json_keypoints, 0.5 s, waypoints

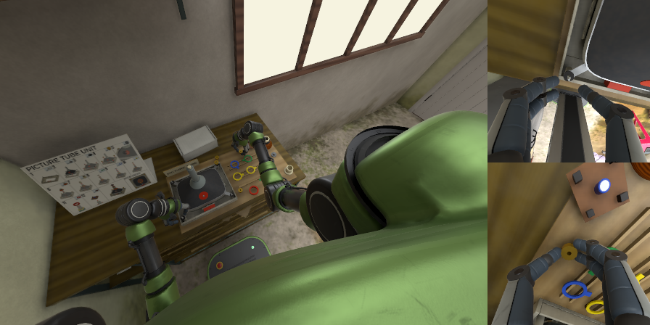R 623 -263 830, 0 0 -100, -76 -66 0, 17, tips 0 -19 145, 12 15 147, -12 15 147. L 371 147 910, -1 0 -100, 19 -98 0, 29, tips 0 23 146, 12 -22 146, -12 -22 146. Base. Camera 95 -30 1640, 47 -23 -85, -43 -90 0
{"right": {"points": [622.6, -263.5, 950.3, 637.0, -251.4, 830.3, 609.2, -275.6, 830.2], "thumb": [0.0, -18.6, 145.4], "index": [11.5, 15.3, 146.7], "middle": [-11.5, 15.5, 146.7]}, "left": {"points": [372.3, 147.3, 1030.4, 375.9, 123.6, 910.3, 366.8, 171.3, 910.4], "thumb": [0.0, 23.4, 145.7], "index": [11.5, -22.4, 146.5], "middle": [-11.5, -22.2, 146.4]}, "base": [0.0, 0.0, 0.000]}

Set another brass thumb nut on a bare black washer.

{"right": {"points": [623.4, -264.1, 951.2, 630.9, -256.9, 831.2, 615.3, -270.4, 831.2], "thumb": [0.0, -11.6, 142.8], "index": [11.5, 10.0, 144.8], "middle": [-11.5, 11.4, 145.0]}, "left": {"points": [371.7, 148.5, 1029.6, 375.8, 124.5, 909.6, 366.8, 172.1, 909.6], "thumb": [0.0, 23.9, 145.9], "index": [11.5, -22.9, 146.8], "middle": [-11.5, -22.5, 146.5]}, "base": [0.0, 0.2, 0.000]}
